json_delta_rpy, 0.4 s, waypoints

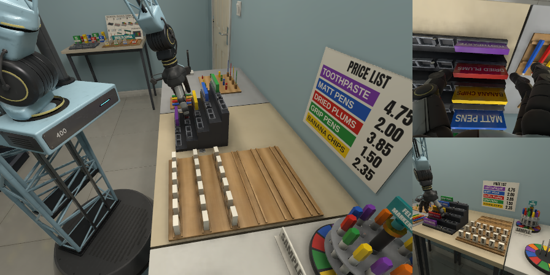R 419 344 105, 19 10 -98, -42 91 1, 131, tips 0 -79 176, 30 109 168, 0 76 178, -30 108 169. Base. Camera 748 -404 525, -24 76 -61, 96 27 -3

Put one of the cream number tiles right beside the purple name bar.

{"arm": {"position": {"x": -0.7, "y": 0.5, "z": 30.4}, "rotation": {"roll": 0.0, "pitch": 0.1, "yaw": 0.0}, "grip": 0.87, "thumb": {"thumb_x": 0.0, "thumb_y": -0.2, "thumb_z": -0.4}, "index": {"index_x": 0.0, "index_y": 15.3, "index_z": -10.8}, "middle": {"middle_x": 0.0, "middle_y": 1.0, "middle_z": -0.1}, "ring": {"ring_x": 0.0, "ring_y": 16.1, "ring_z": -11.5}}, "base": {"forward": -0.2, "left": 0.0, "turn_left": 0.0}}
